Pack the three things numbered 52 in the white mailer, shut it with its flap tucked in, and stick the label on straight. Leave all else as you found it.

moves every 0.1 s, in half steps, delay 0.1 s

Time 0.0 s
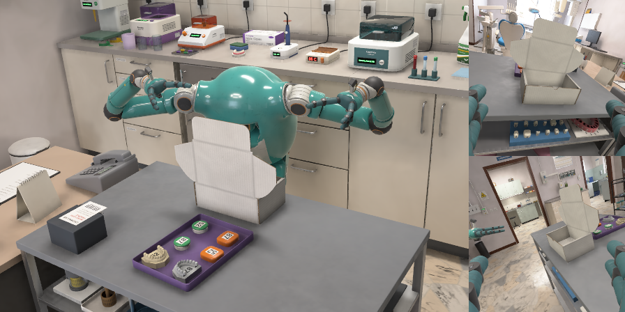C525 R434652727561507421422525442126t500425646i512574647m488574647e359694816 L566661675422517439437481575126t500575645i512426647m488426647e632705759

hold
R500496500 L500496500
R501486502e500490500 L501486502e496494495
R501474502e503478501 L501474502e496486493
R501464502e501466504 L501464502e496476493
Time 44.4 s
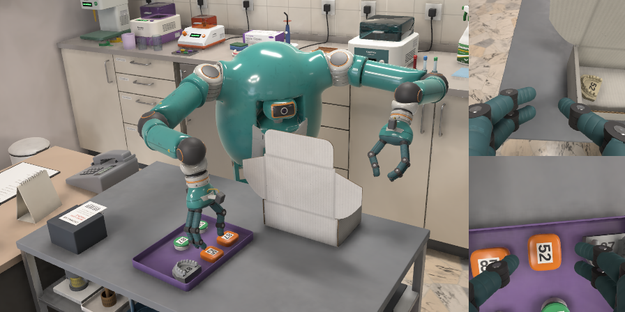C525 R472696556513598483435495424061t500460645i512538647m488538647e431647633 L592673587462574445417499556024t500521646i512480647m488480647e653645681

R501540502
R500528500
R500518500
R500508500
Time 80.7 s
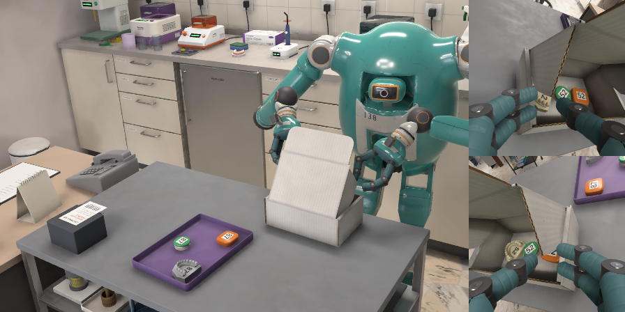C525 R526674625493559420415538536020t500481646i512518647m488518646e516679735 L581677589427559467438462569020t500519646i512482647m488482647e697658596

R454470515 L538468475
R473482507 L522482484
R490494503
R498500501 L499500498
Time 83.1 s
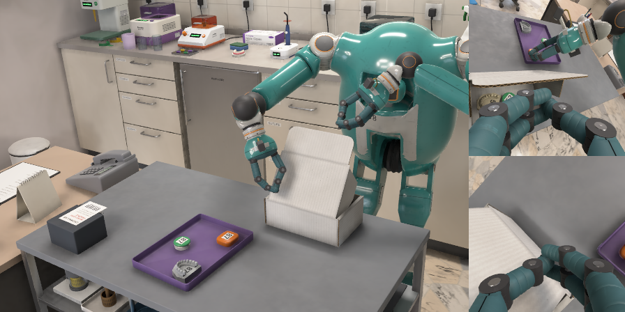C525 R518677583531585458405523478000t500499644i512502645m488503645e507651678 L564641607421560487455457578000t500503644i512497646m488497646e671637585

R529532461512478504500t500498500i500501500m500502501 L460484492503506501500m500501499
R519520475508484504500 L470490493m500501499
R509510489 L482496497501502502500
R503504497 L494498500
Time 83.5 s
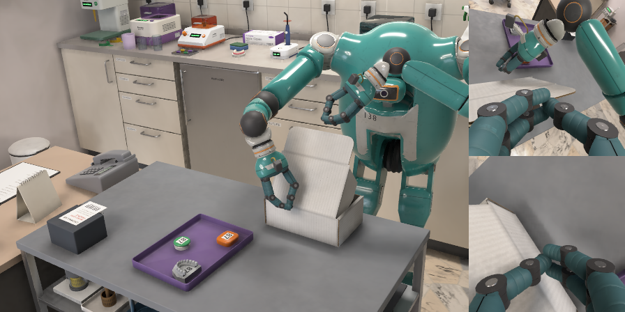C525 R525685574534590472410523464000t500496644i512504646m488505646e516646664 L555637606421561492458456580000t500504644i512495646m488496646e664635585

hold
R500500500500500500500
hold
hold
R503502501m500499500 L500504500
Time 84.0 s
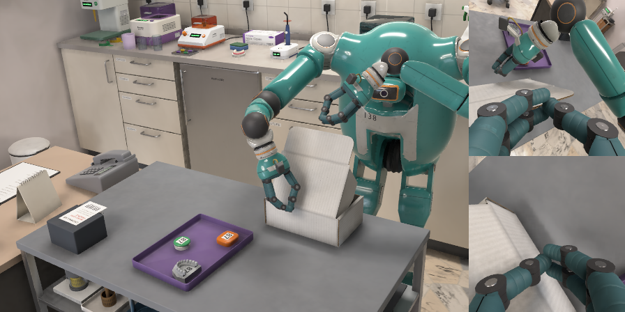C525 R525685574534590472410522463000t500496644i512504646m488505646e517646663 L554637606420560492459456580000t500504644i512495646m488496646e663635585

R508504504i500499500 L499510498
R515506506 L499516498
R518508509 L499518498499500498500i500501500
R518508509 L497520499
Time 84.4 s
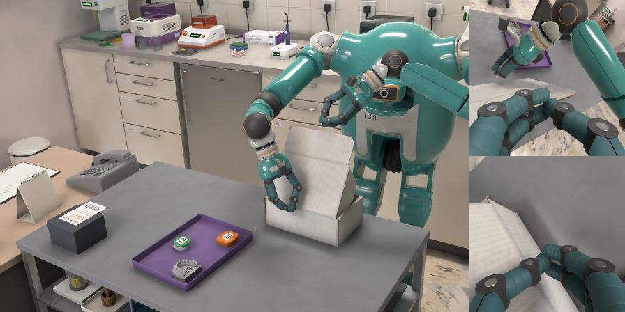C525 R528686575534590472410522463000t500496644i512504646m488505646e516648665 L554639605420560492459456580000t500504644i512495646m488496646e664636586

R518508509 L497520499
R512504504 L500520500
R507502502 L500520500
R503502501 L503520503
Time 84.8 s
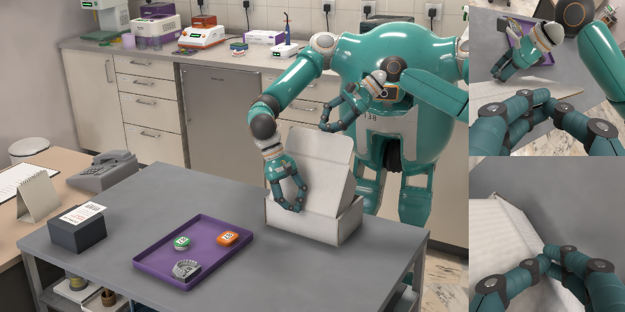C525 R531687576533590472410522463000t500496644i512504646m488505646e516650666 L554644605421561492459456580000t500504644i512495646m488496646e665639586

L505520509
L511522513
R500500500 L511526515
L511528515t500497499i500503499m500503499
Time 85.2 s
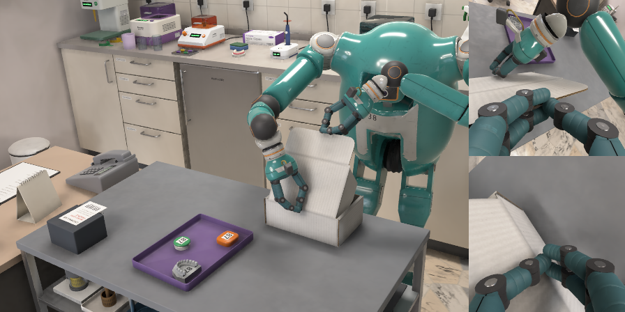C525 R531687577533590472410522463000t500496644i512504646m488505646e516650666 L556648608420560492459456580000t500504644i512496646m488496646e667642587

Rt500503499i500498499m500498499 L513526515
Rt500511495i500492496m500492496 L513530513
R500500500t500512494i500490496m500491496 L509530510t500496498
Rt500514492i500488494m500489494 L507534508
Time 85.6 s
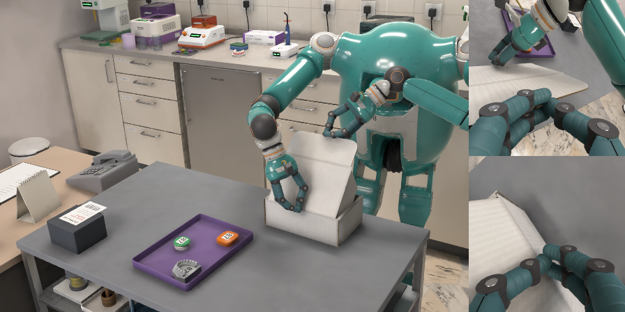C525 R531687577534590472410522463000t500497644i512504646m488505646e516650666 L558652611420560492459456580000t500505645i512497646m488497646e668645588

R501500502t500516491i500486493m500487493 L506536504
Rt500518489i500484492m500484492 L505538503
Rt500520488i500482491m500482491 L504540499
R503502501497500503500t500521486i500481489m500480489 L501542497
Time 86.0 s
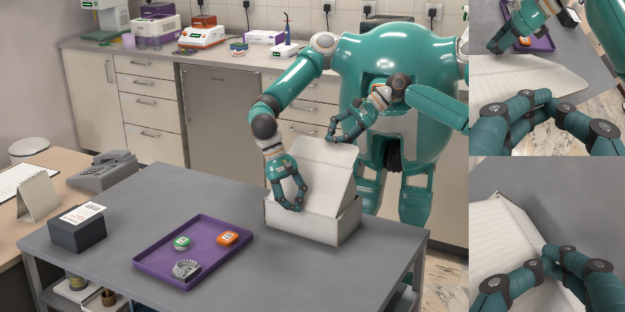C525 R531687577533590472410522463000t500501643i512503646m488506646e516650666 L560657614420559493460456580000t500506644i512497645m488498646e671649589

R503502503494500506500t500516489i500485491m500483491 L501542496
R504500505490500508500t500509494i500490495m500488494 L501540496
R504500505488498508500t500503497i500495498m500493497 L502536499
R504500505490500508500t500497500i500500501m500498499 L504532501t500494498m500502499
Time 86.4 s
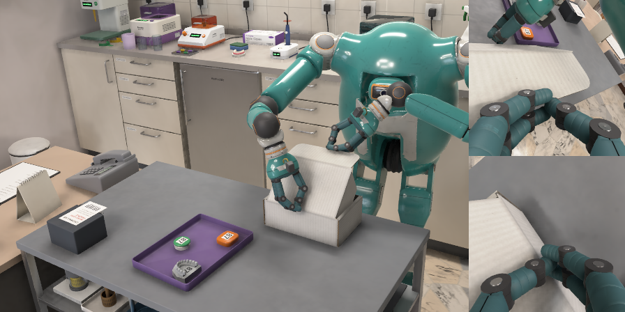C525 R531687577529590467409516462000t500502642i512502645m488505646e515652669 L561665615420560493460456580000t500506645i512498645m488498646e673654591

R504500505493500504500t500496501i500501501m500499500 L504526501
R503500503497500503500i500501500m500499500 L501516497
Rt500498501i500501500 Lm500503499
R502502499500500500500
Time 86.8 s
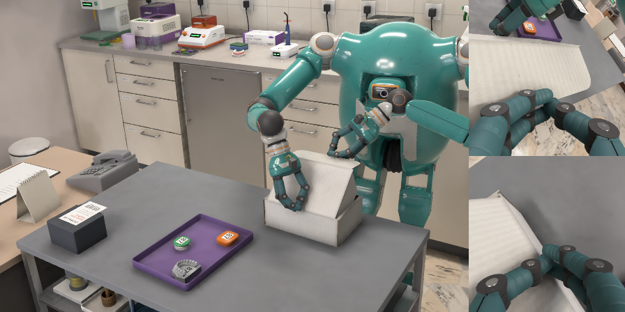C525 R531687577526589462408510461000t500498643i512503646m488507647e513654672 L562669616420560492459456580000t500505645i512498645m488498646e674657592

Rt500498500
Ri500502500 L499504496
R500502500496498501500 L496512495
R500502500493498504500m500497499 L493522492
R497502499490498508500t500498501i500502501 L487530487499498498500
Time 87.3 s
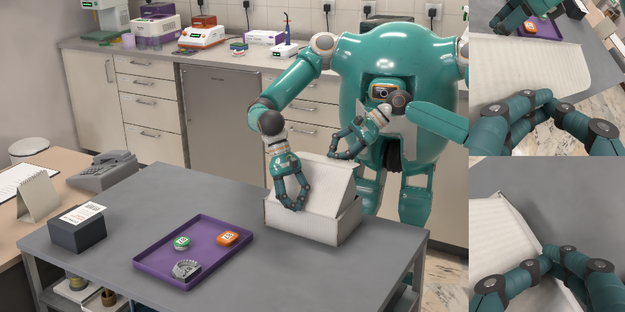C525 R531687577525588461409508460000t500498642i512503646m488507647e513654672 L562671616421560492459456580000t500505645i512498645m488498646e674657593

R497502499488498508500t500501500i500499500m500495498 L485536486t500494499
R497502499490498508500t500511495i500491496m500488495 L484540482500498500500t500495498
R497502499491500505500t500520488i500484491m500481490 L483540480t500495498
R500502500495500504500t500521486i500482490m500480489 L482534477498498501500t500497499i500499500m500502499
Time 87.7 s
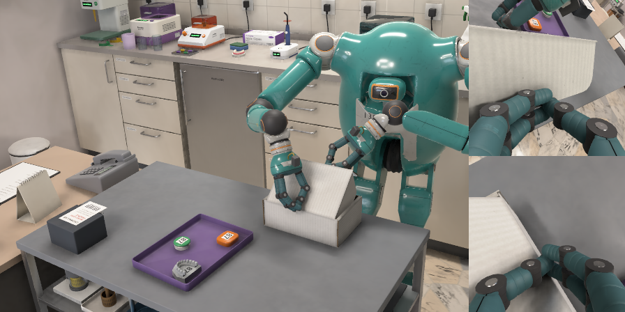C525 R531687577520587454409500459000t500500642i512502645m488505646e512656675 L559678613421560491458456580000t500504645i512497645m488497646e674661594

R500502500497500503500 L481530475t500496498i500501499m500503498
Rt500518488 L484526476t500495498m500504498
R501500502498500501500 L485520480t500493497i500502500m500505498
R501500502498500501500t500518488 L491512484i500502500m500505498
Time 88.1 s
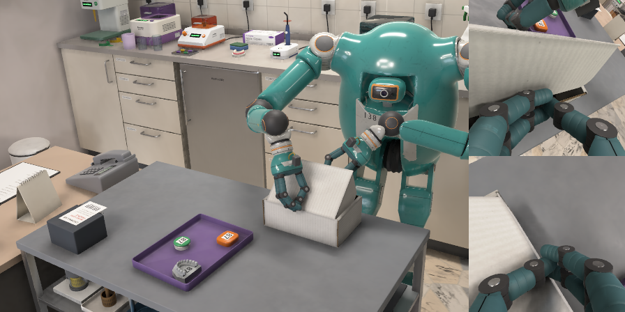C525 R530687577518586452409497459000t500502641i512501645m488504645e512657677 L555684608421560490458457580000t500504645i512498645m488497646e673663596

Rt500519488i500482490 Lt500499499i500498501m500501499
L499502498t500500499i500497501m500500499
hold
Lt500498499i500498500m500501499
Li500498501
R503500501496500501500 L499498498502500499500
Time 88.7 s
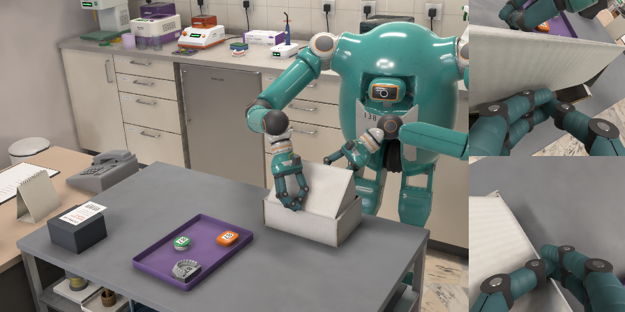C525 R530687577518585451409496459000t500503641i512501645m488504645e512657677 L555685607421560490458457580000t500505644i512497645m488497646e673663596

R503500501493500504500 L497496499
R503500503488500508500 L498496501
R503502503483500512500t500515491i500484492m500484492 L501496502m500502500
R504504507480500515500t500514491i500485492m500485492 L502498506
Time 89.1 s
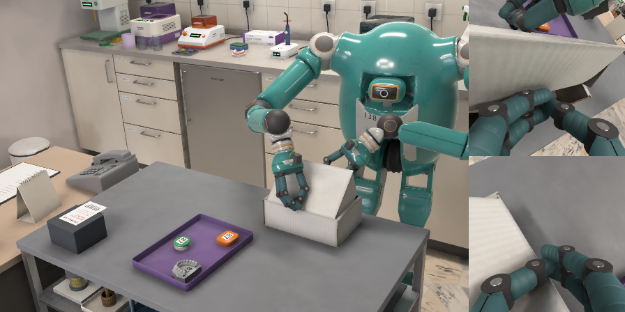C525 R531686577516583447409491460000t500503641i512501645m488504645e511658679 L554684607421561491457456579000t500504644i512497645m488496646e672662595

R506506506477500518500t500511492i500487493m500487493e492520539 L505500509
R506508506475500519500t500509495i500489495m500489495 L508500512
R507508508473500519500t500510494i500488494m500489494 L508500512
R509508508477500518500t500511493m500488494 L508502510
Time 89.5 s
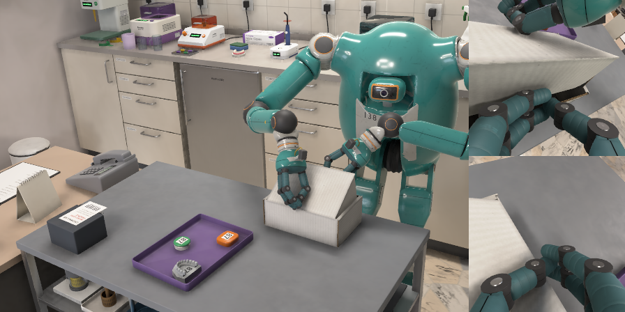C525 R531685577506575434411474463000t500503642i512502645m488504646e510662686 L556684609421561491457456579000t500505645i512496645m488497646e673663596

R506508506480498515500t500506496i500491496m500491496 L505500509
R506508504486498509500t500502498i500494497m500494497 L504498505
Rt500499500i500497499m500497499
R503506501499500503500t500497501i500499500m500499500
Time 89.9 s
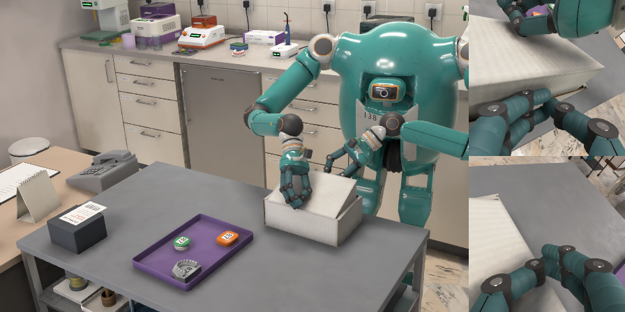C525 R531686578500566425414461467000t500502642i512502646m488504646e510666691 L557685611421561491457456579000t500505645i512496646m488497646e674664597

Rt500494501i500501500m500502500
Rt500494501i500501500
hold
Rt500495501m500499500
L499492498497506499500
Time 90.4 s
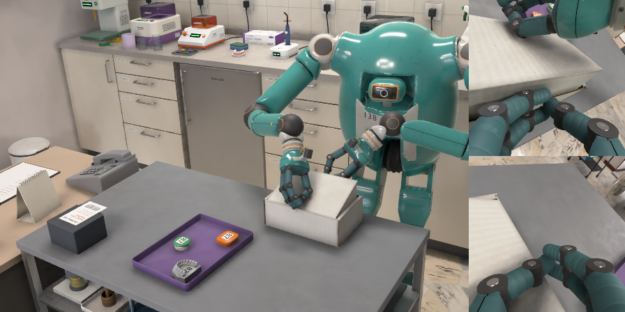C525 R531686578499565424414461467000t500500642i512504646m488506646e510666691 L557685612421561491457456579000t500505645i512496646m488497646e674664597

L500482500494510496500
Rm500501500 L501468502489518493500
Rm500501500 L502458506486524490500
Ri500501501 L499456498484526489500
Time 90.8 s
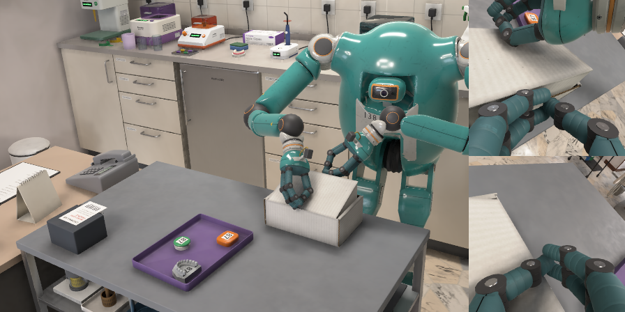C525 R531686578499566425414461467000t500499642i512503646m488505646e510666691 L558680612423563495464463586000t500504645i512496646m488497646e673659593

Rt500495501i500502501 L497464490483528487500
L493472477483528487500
L488476470484528489500
L484482465484526489500t500499499
